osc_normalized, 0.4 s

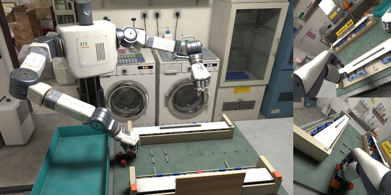R 597 1 36, 3 5 -100, 38 92 6, 5, tips 15 30 125, 16 56 125, 7 43 70, -10 40 62, -21 39 56. L 551 370 214, 12 1 -99, -94 31 -11, 7, tips 15 -31 124, 15 -62 125, 6 -43 74, -10 -40 66, -22 -39 59. Camera 1311 -283 717, -79 39 -47, 45 89 -1

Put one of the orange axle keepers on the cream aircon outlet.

[-0.045, 0.013, 0.229, 0.000, 0.000, 0.000, 1.00, 0.001, 0.006, -0.004, 0.000, 0.000, 0.000, 0.000, 0.001, -0.023, 0.001, 0.003, -0.018, 0.001, 0.004, -0.017, 0.000, 0.000, 0.000, 0.000, 0.000, 0.000, 0.86, 0.000, 0.000, 0.000, 0.000, 0.000, 0.000, 0.000, 0.000, 0.000, 0.000, 0.000, 0.000, 0.000, 0.000, 0.000]
